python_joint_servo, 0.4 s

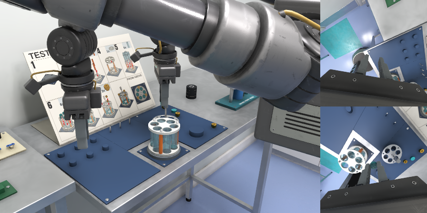R joints 109 0 -108 101 -69 15 -31, 462 -4 116, 0 0 -100, 67 -74 0, 19. L joints 123 46 -125 121 -70 14 23, 451 331 145, 0 0 -100, 67 -74 0, 29. Torso joints 775. Base. Camera -13 726 492, 51 -76 -42, -83 -56 1
right.servo_j([1.901, -0.004, -1.892, 1.763, -1.196, 0.261, -0.540])
right.gripper.move(0.019)
left.servo_j([2.147, 0.799, -2.184, 2.116, -1.218, 0.245, 0.399])
left.gripper.move(0.029)
torso.move(0.775)
base.move(0.000, 0.000, 0.000)

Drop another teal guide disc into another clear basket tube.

right.servo_j([1.857, -0.175, -1.841, 1.760, -1.203, 0.215, -0.367])
right.gripper.move(0.015)
left.servo_j([2.147, 0.798, -2.183, 2.116, -1.218, 0.245, 0.401])
